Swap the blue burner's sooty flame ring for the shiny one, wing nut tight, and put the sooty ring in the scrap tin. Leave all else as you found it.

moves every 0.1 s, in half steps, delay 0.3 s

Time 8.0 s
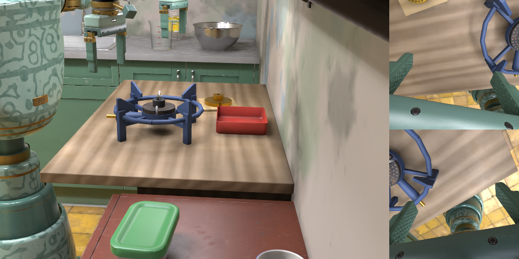C520 R448563540500600500457500410110e404503483 L485554626500600500457500410110e456520690

hold
L498508500
L498520500
L500538500
R498498500 L500554502
L498562502
L498562500
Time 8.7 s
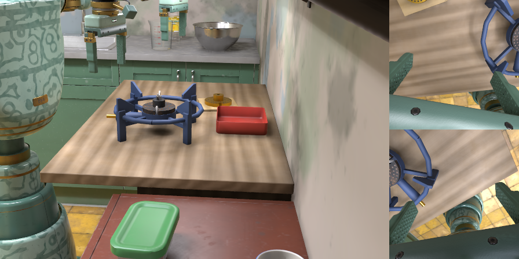C520 R448563540500600500457500410110e404503483 L485557626500600500457499410110e456521691

L498550500
L500536500
L500520500
hold
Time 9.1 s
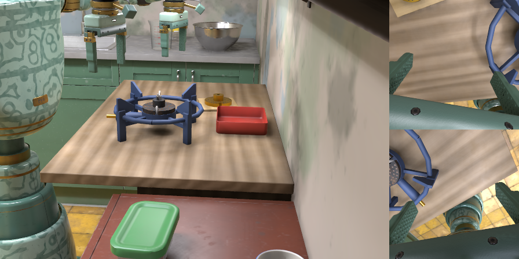C520 R448562540500600500457500410110e404503483 L485570626499600500457499410110e455525692

hold
hold
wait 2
B504503497
B510507493
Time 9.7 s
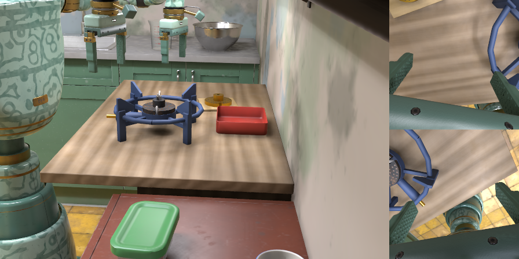C520 R448563540500600500457500410110e404503483 L485574626500600499457499410110e454527692

B516511490
B520513488
B520514487
L498500500 B517512489
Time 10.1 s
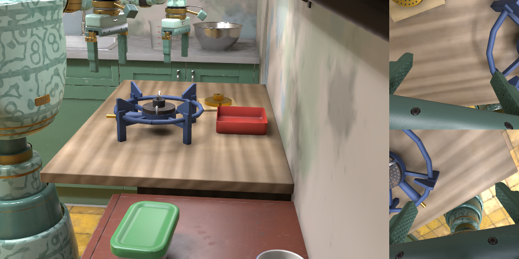C520 R450562539500600500455500410110e405503483 L488573625500600499456499410110e458527692

B512508493
hold
hold
hold
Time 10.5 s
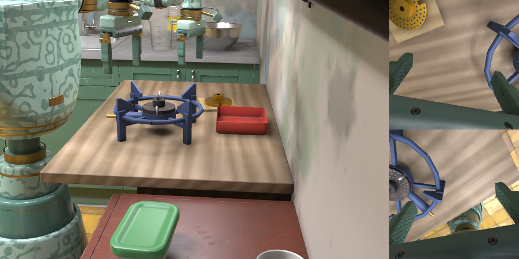C520 R459563537500600500452500412110e411503483 L500574622499600499453499412110e472527689

hold
hold
hold
hold
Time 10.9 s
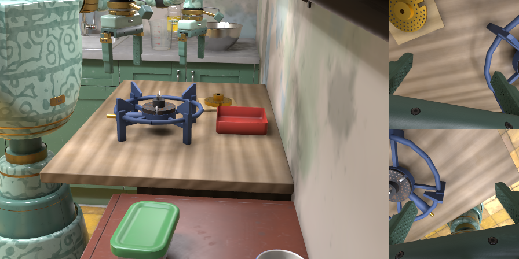C520 R458562537500600500452500412110e412503483 L499574622500600499453499412110e473527689

hold
R504504514500510500492 L496500514
R513512532500524500474 L493500530
R524518553500540500500 L487498548
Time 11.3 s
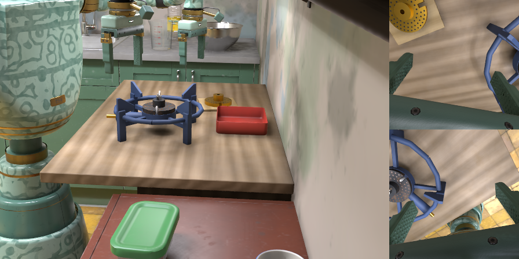C520 R458562537500600500452500412110e412503483 L500574622500600499453499412110e472527689

R530522569500552500479 L482498563
R534528579500560500500 L482498569
R537532585500564498483 L484500565502500500500
R537534587500562498500 L487500548
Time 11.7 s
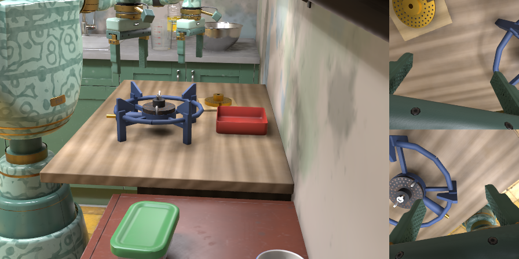C520 R462565545500600500435500424070e416505487 L498574629500600499453499412110e468527694

R537536585500554498500 L489500532
R534538575500532498500 L494498516
R528538565
R521532547
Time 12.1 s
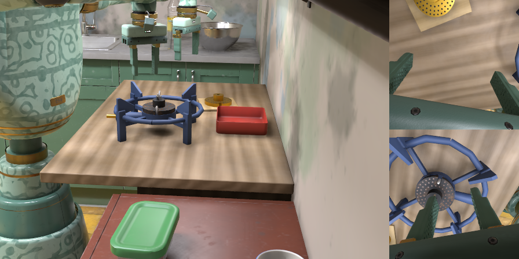C520 R470572563500600500408500460046e426511503 L495574641500600500453500412110e458524703

R515524530
R506512514
R500504504502500500500
hold
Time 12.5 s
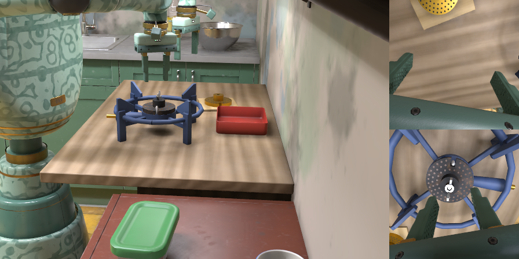C520 R476580575500600499405500469046e432517519 L495574643500600500453500412110e456524704

hold
R502512500500500500496
R502526500500500500492
R502538500e502532502
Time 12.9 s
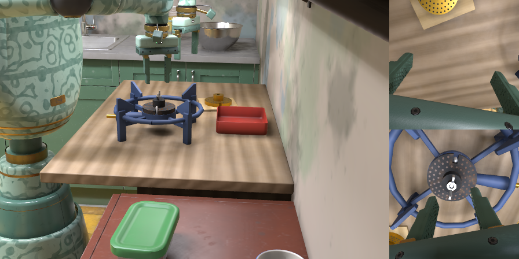C520 R476581576500600500405500469046e432518519 L495574643500600500453500412110e456524704

R504542500
R502538500
R500528500
R500518500
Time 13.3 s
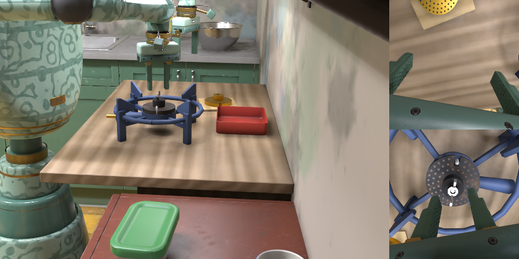C520 R477587576500600500405500469038e433521520 L495574643500600500453500412110e456524704

R500510498
hold
hold
hold
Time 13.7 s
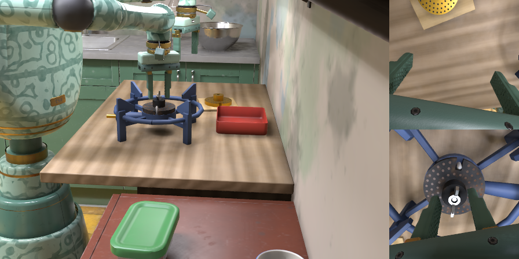C520 R477593576500600500405500469038e433526521 L495574643500600500453500412110e456524704

R498498500500500500462
hold
hold
hold
R500500500500476498500
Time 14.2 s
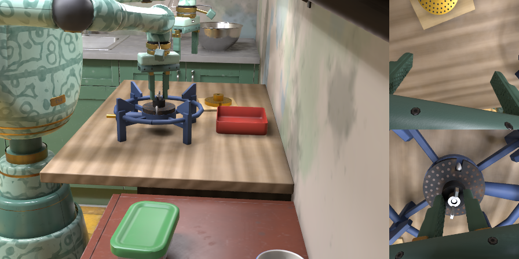C520 R477593576500600500405500469014e433526520 L495574643500600500453500412110e456524704

R500500500500434498500
R500500500500402500500
R500500500500392500500
R500500500500414500538
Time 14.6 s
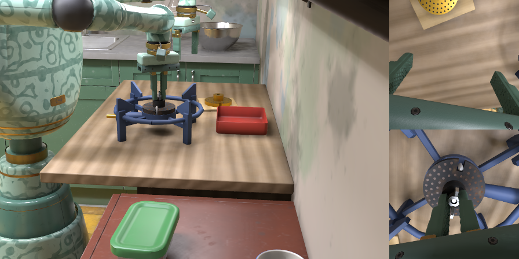C520 R477593576500600500414500449014e433525520 L495574643500600500453500412110e456524704

R500500500500456500500
hold
hold
R494492494
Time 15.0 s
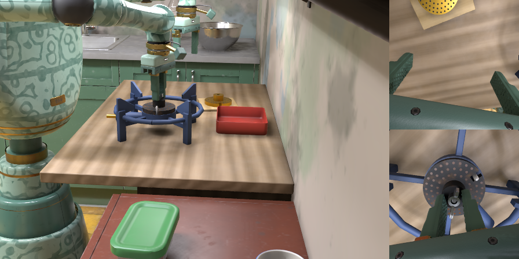C520 R477593576500600500455500411038e433523521 L495574643500600500453500412110e456524704

R489484482
R477482483500506500500
R460488497500512500500e495498474
R454496499500516500500
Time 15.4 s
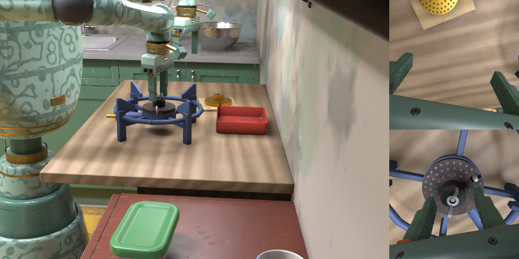C520 R477592575500600500457500410052e433522521 L495574643500600500453500412110e456524704

R460500487500518500500
R475500471500518500500
R495500458500518502500
R515498460500518502500
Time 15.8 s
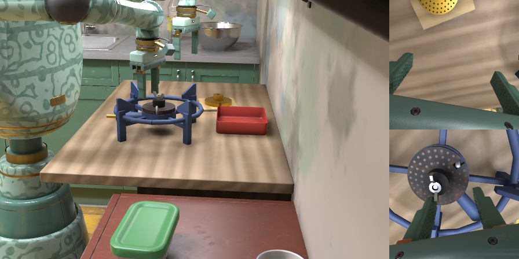C520 R468590573501600500448501415053e431521512 L495574643500600500453500412110e456524704

R533498467500520500500
R542498483498520500500
R542500503498518500500
R531500525500518500500
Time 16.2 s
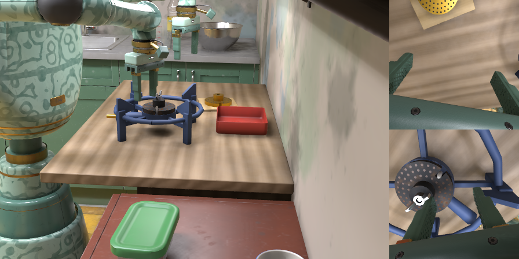C520 R469590566500600501438501421052e429521508 L495574643500600500453500412110e456524704

R513498542500518498500 L498500502
R493498550500518498500
R476498551500518498500
R459498541500518500500
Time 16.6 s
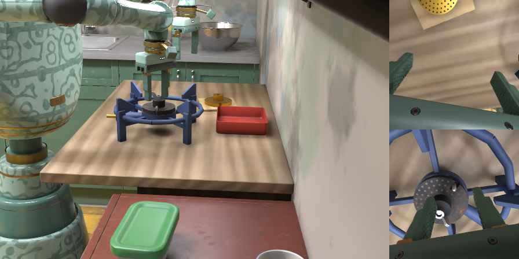C520 R476590569500600500427500432052e431522514 L495574642500600500453500412110e456524704

R449498524502518500500
R454500499502518500500
R465500479500518500500e491508464
R481500465500518502500
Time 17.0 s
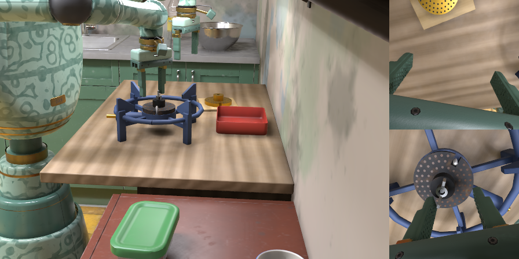C520 R470590577501600500418500443052e432522517 L495574643500600500453500412110e456524704

R499498456500518502500
R519498457500518500500
R533498467500520500500
R540500489500520500500
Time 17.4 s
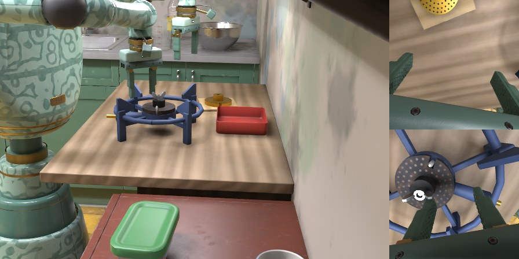C520 R465590572500600500412501453052e431523511 L495574643500600500453500412110e456524704

R536500515500518500500
R527498533500518500500
R511498550500518500500
R496498554500518498500
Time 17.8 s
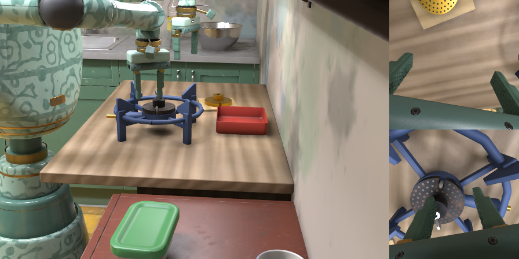C520 R472590567500600501406500465052e430523509 L494574643500600500453500412110e456524704

R478498553500518498500
R463498539500518500500
R456498517500518500500
R462500491500518500500
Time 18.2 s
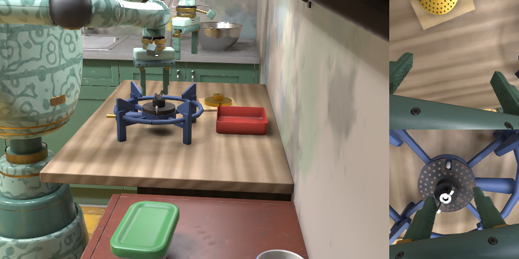C520 R474590577500600500402500479052e432524518 L495574643500600500453500412110e456524704

R469500471500518500500
R483500458500518500500
R501498454500518502500e489508458
R519498459500518502500
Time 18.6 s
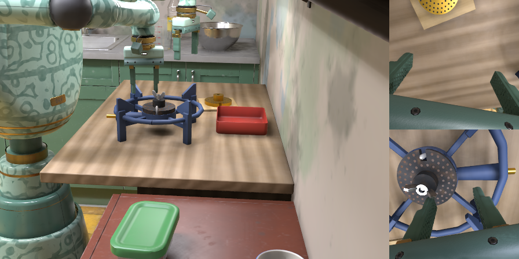C520 R466590579501600500400501492052e432525517 L495574643500600500453500412110e456524704

R533500475500518500500
R538498499500518500500
R539498521500518500500
R531498541500518500500
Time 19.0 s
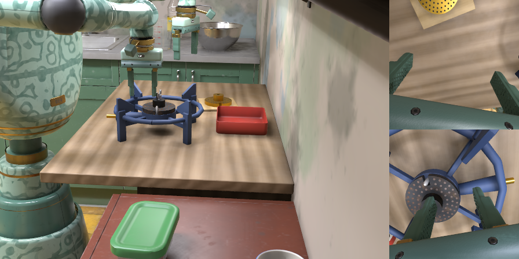C520 R467589571500600500400500505052e430526510 L494574643500600500453500412110e456524704

R518500553500518498500
R498500556500518498500
R479498549500518498500
R467498529500518500500
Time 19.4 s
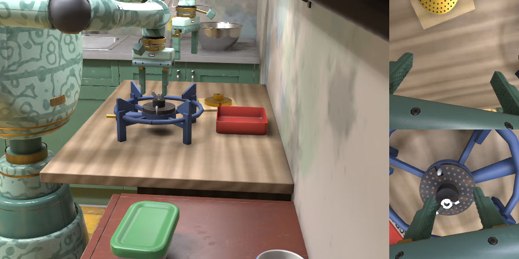C520 R474589576499600500402499518052e432526517 L495574642500600500453500412110e456524704

R460498505500518500500
R461498483500518500500
R469498465502518500500
R485500456502518500500
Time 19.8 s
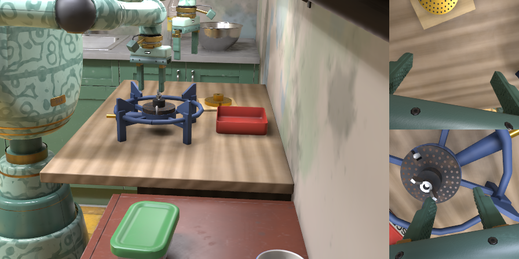C520 R470589584500600500405500532053e433527523 L495574643500600500453500412110e456524704

R503500454500518500500
R521498467498520502500
R536498485498520502500
R542498507500518500500e507508528
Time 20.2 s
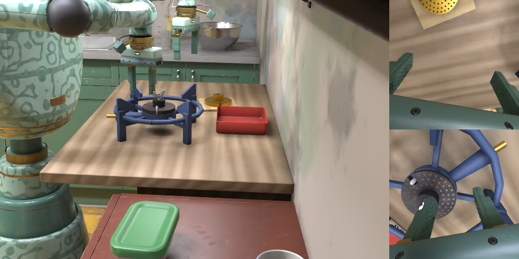C520 R465589577501600501410500544052e431528515 L494574643500600500453500412110e456524704

R541500527500518498500
R533506525500514498492
R526514503
R516516488
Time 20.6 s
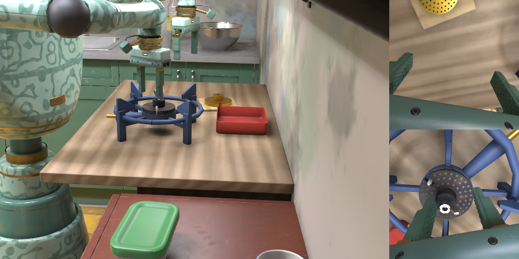C520 R473589576500600500418500557052e432529518 L494574643500600500453500412110e456524704

R506508488500500500500
hold
hold
hold
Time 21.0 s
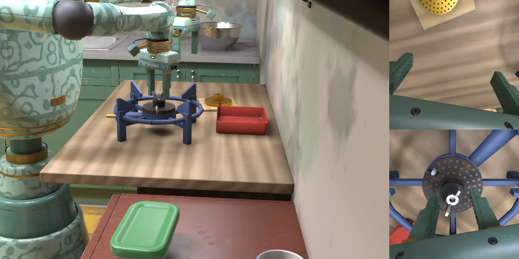C520 R477592576500600500420500560044e432530520 L495574643500600500453500412110e456524704

hold
R500500498
hold
hold
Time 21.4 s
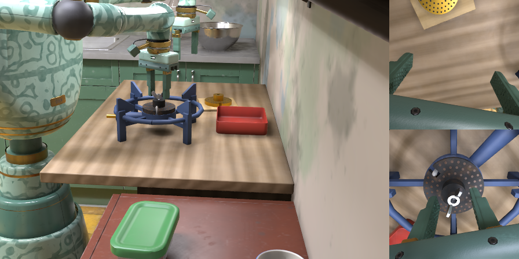C520 R477592576500600500420500560044e432530520 L495574643500600500453500412110e456524704

hold
R498498500500500500460
R498498500500500500460
R498500500500500500460
R500500500500500500485
hold
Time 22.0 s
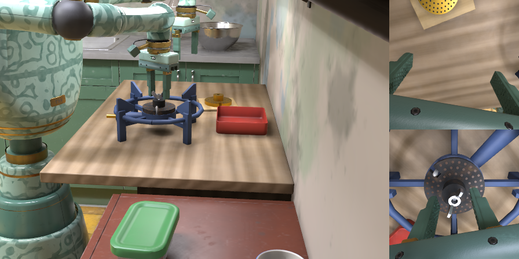C520 R477592576500600500420500560044e432530520 L495574643500600500453500412110e456524704

hold
R500500500500476500500
R500500500500434498500
R500498500500402498500
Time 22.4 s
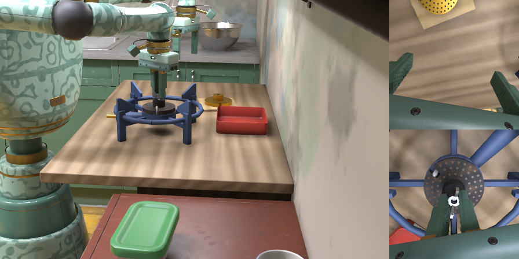C520 R477592576500600500420500560014e432530520 L494574643500600500453500412110e456524704

R500498500500392500500
R500498500500390500500
R500498500500390500500e500488502
R500496500500390498500
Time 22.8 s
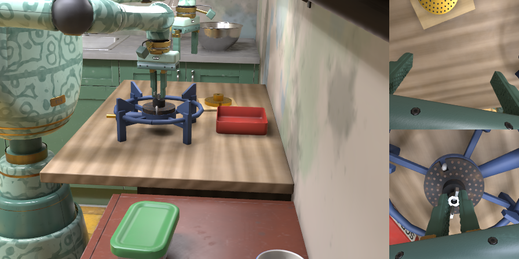C520 R477592576500600500400500503014e433526520 L494574643500600500453500412110e456524704

R498496500500392498500
R498498500500416500500
R498498500500456500500
R500498500500488500500
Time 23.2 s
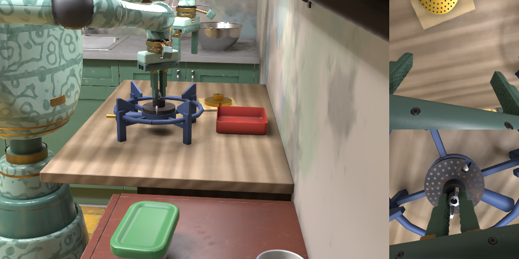C520 R477591576501600500422501437014e433524520 L495574643500600500453500412110e456524704

hold
hold
R498482500
R498464500 L498498498500500500496
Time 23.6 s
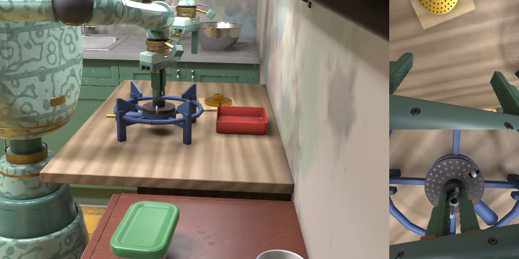C520 R477591576500600500443500418014e433522521 L495574643500600500453500412110e456524704

R498448496 L496500484
R492442490 L491502464500500500490
R477450473 L484504438
R461464453 L480504421500500500489
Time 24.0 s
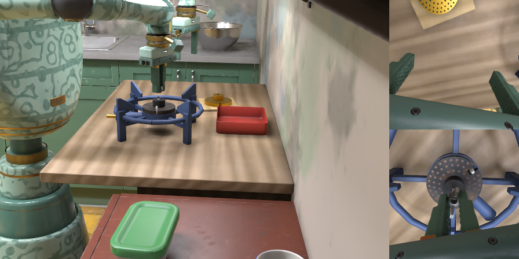C520 R477585576501600500443500418014e432518520 L494574642500600500453500412106e457524704

R444480434e474486417 L477506407
R432492420e463496401 L475506401500500500489
R427498416 L473506399
R427500414 L473506399498498500489
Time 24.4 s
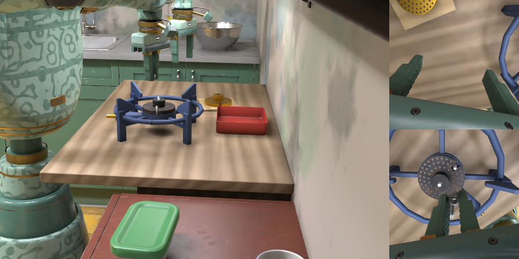C520 R470576567501600500443501418014e429512508 L490575626500600500453500412085e468527695

R427500416 L475506401
R425500416 L473506401498500498493
R425500414 L473508401500500498500
R427500416 L473510403
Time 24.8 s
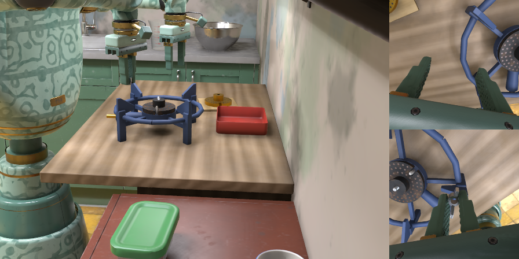C520 R455576549501600501443501418014e418511488 L485577605500600500454500411063e481530677

R432498420 L475516411
R438500428 L478522423
R450500445 L484522442
R467500465 L491518464
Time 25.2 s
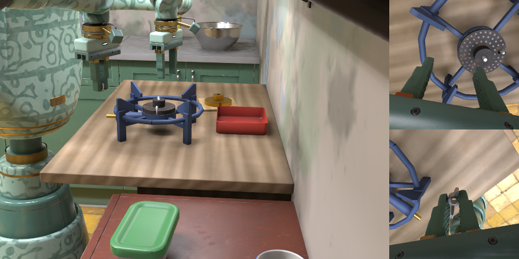C520 R441576534501600501443501418014e406510475 L480578587500600501454501411056e487530661

R483500482 L496512484
hold
hold
hold
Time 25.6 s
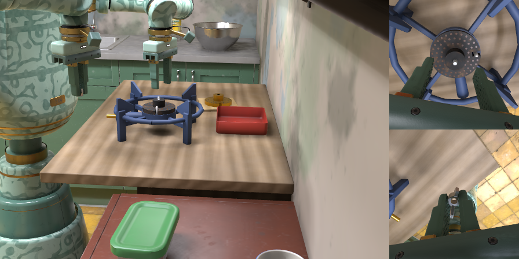C520 R432576524500600501443501418014e392510465 L477583576500600501454501411056e490532648

hold
hold
L496514502498500502496
L492528504498498502494
L490542506
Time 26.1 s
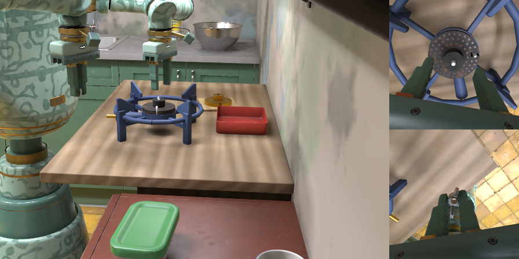C520 R432576524500600501443501418014e391510465 L477583576500600500454500411056e490533647

L492548504
L494546502
L496534500
L498520500
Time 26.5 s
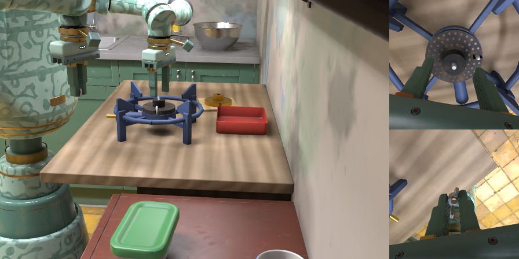C520 R432576524500600501443501418014e391510465 L476590577499600500455499411056e489537648

L500510500
hold
hold
L498498502500500500460
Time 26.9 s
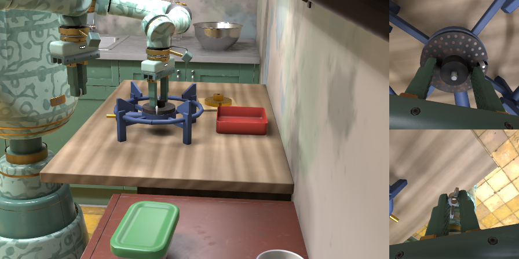C520 R432576524500600501443501418014e391510465 L475596576499600499454499411050e488542648

L498498502500500500460
L500500500500500500467
hold
L500496500
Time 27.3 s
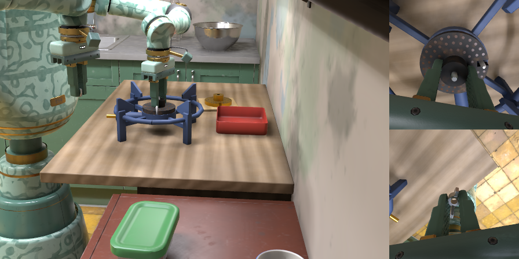C520 R432576524500600501443501418014e391510465 L475597577499600499454499411033e488542649

L500482500
L500464500e504484500
L498448500
L498440500
L500436500500504500500
L504434500498506500500
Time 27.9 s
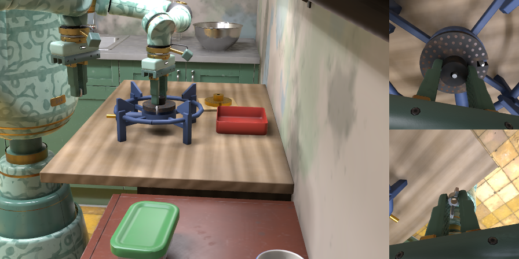C520 R432576524500600501443501418014e391510465 L475593577499600499455499411033e488540649

L518444505498508500500
L536460511500510500500
L565478516502512500500
L587490521502516500500
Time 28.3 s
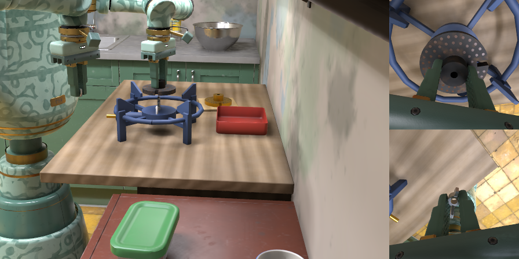C520 R432576524500600501443501418014e391510465 L476581577499600499452499412033e490532649

L599498525500516500500e495522520
L601500527500516498500e496522512
L603502527500518498500
L603502525502518498500
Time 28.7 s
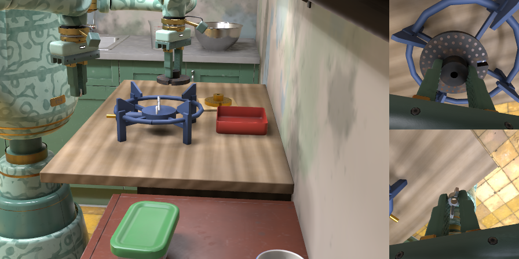C520 R432576524500600501443501418014e391510465 L488576580499600500444499417033e489529652

L601510525502514498500
L597520525500512498500
L591538523500508498500
L581554522
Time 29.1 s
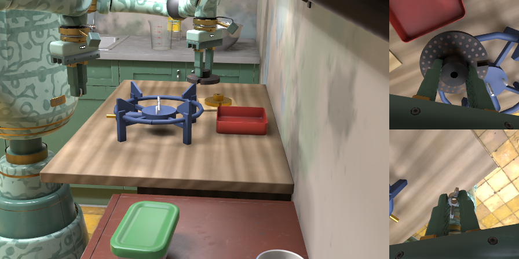C520 R432576524500600501443501418014e391510465 L510576585498600500434499425033e489533653

L567566518
L550568512
L532554509
L520536505
